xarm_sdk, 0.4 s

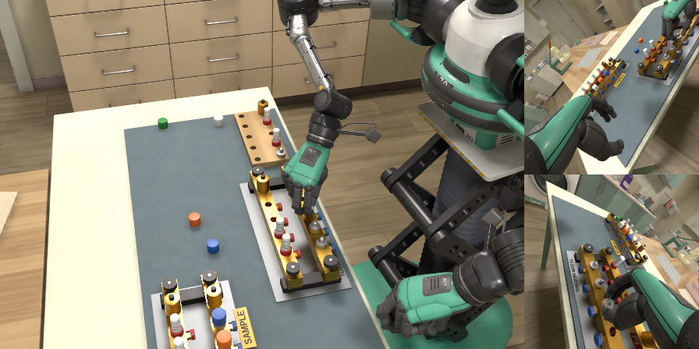R 421 29 79, 3 2 -100, 79 61 4, 13, tips 14 31 124, 24 59 125, 7 60 125, -10 43 56, -22 42 51. L 417 419 170, 0 -1 -100, -85 53 0, 42, tips 15 -18 124, 24 -75 126, 6 -75 125, -9 -40 66, -21 -39 60. Base. Camera 821 857 945, -26 -72 -65, -94 34 0
right.set_servo_cartesian([421.1, 28.8, 78.8, 177.9, 0.3, 127.8])
right.set_gripper_position(119)
right.move_thumb(14.5, 30.9, 123.7)
right.move_index(24.0, 59.1, 125.1)
right.move_middle(6.6, 59.6, 125.2)
right.move_ring(-10.0, 43.1, 56.0)
right.move_little(-21.9, 42.0, 51.0)
left.set_servo_cartesian([416.8, 418.6, 170.0, -179.8, -0.4, -121.7])
left.set_gripper_position(370)
left.move_thumb(15.3, -18.1, 124.4)
left.move_index(24.0, -74.9, 125.5)
left.move_middle(6.3, -74.9, 124.9)
left.move_ring(-9.5, -40.0, 65.6)
left.move_little(-20.9, -39.4, 59.7)
base.move(0.0, 0.0, 0.0)

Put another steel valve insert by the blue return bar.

right.set_servo_cartesian([419.5, 28.2, 63.0, 177.9, 0.3, 127.8])
right.set_gripper_position(0)
right.move_thumb(17.6, 57.0, 114.0)
right.move_index(21.3, 45.4, 120.1)
right.move_middle(5.9, 47.3, 120.1)
right.move_ring(-10.1, 43.3, 56.0)
right.move_little(-21.5, 42.0, 51.0)
left.set_servo_cartesian([417.1, 418.7, 169.9, -179.9, -0.4, -121.7])
left.set_gripper_position(367)
left.move_thumb(15.1, -18.2, 124.4)
left.move_index(23.4, -74.2, 125.5)
left.move_middle(6.4, -75.1, 124.9)
left.move_ring(-9.5, -40.1, 65.7)
left.move_little(-20.8, -39.3, 59.7)
base.move(-0.1, 0.2, 0.0)
